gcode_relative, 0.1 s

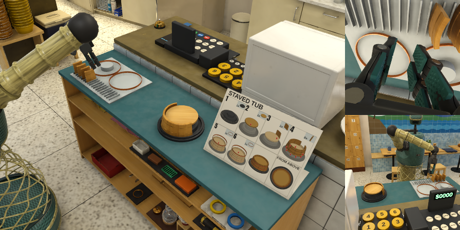R 711 -111 139, 25 -23 -94, 36 93 -13, 29. Camera -227 -1496 1052, 59 51 -62, 65 -76 0

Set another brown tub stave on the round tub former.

G91 G1 X-1.0 Y13.9 Z-6.9 A0.2 B0.0 C4.0 S29.7
